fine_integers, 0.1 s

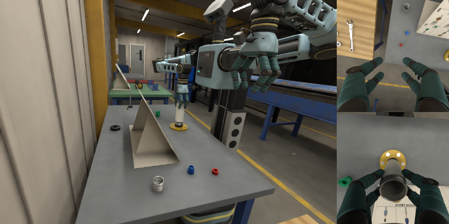R 240 -3 149, 0 1 -100, -9 100 1, 34, tips 19 -24 131, 19 26 131, -19 25 131, -19 -23 131. L 220 498 352, 0 0 -100, 21 -98 0, 41, tips 19 28 131, 19 -29 131, -19 -28 131, -19 28 131. Base. Camera 549 858 401, -25 -92 -31, -97 24 6
24026,-293,14873,-1467,31340,172,3354,1904,-2422,13055,1857,2552,13090,-1857,2465,13080,-1857,-2305,13059,21993,49803,35186,-31225,-3326,-54,4051,1857,2816,13123,1857,-2855,13149,-1857,-2785,13081,-1857,2779,13092,0,0,0

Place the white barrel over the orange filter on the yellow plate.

24055,-272,14368,-1466,31341,170,1890,1804,-922,12655,1957,52,12190,-1757,65,12180,-1757,-105,12259,21995,49783,35194,-31223,-3325,-53,4035,1857,2802,13121,1857,-2846,13145,-1857,-2808,13065,-1857,2760,13093,-8,3,0
